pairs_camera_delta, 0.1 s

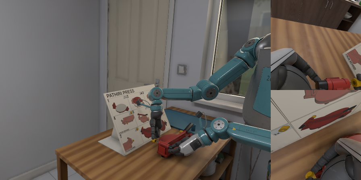R 89 233 870, -17 69 -71, 32 72 62, 4, tips 16 34 124, 16 61 125, 7 45 62. L 161 256 796, -51 36 78, 63 -45 63, 6, tips 15 -32 124, 15 -61 126, 7 -45 63. Base. Camera 466, 4 -98 -21

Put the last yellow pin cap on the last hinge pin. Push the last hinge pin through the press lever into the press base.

R: position x=+3 y=+0 z=-2 rotation rx=-0.3 ry=+0.6 rz=-0.4 grip=-4 thumb thumb_x=+1 thumb_y=+13 thumb_z=-5 index index_x=+2 index_y=-13 index_z=-4 middle middle_x=+0 middle_y=+0 middle_z=+0 | L: position x=+0 y=+0 z=+0 rotation rx=+0.0 ry=+0.0 rz=+0.1 grip=-6 thumb thumb_x=+1 thumb_y=-14 thumb_z=-4 index index_x=+2 index_y=+15 index_z=-5 middle middle_x=+0 middle_y=+0 middle_z=+0 | base forward=+0 left=+0 turn_left=+0.0
